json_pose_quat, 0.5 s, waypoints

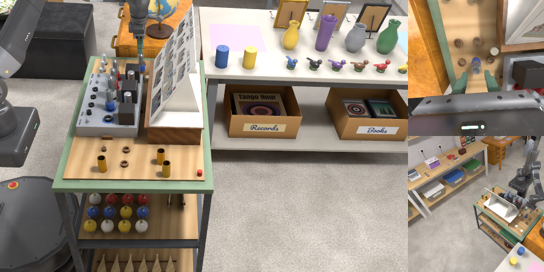R 551 424 132, 0 0 -100, 1 -100 0, 40. Base. Camera 713 -1134 1068, 7 73 -68, 100 -3 7
{"arm": {"position": [0.551, 0.424, 0.132], "rotation": [0.002, 1.000, 0.007, 0.001], "gripper": 0.040}, "base": [0.000, 0.000, 0.000]}

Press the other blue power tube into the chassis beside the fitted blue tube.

{"arm": {"position": [0.551, 0.423, 0.113], "rotation": [0.002, 1.000, 0.002, 0.000]}, "base": [0.000, 0.000, -0.001]}
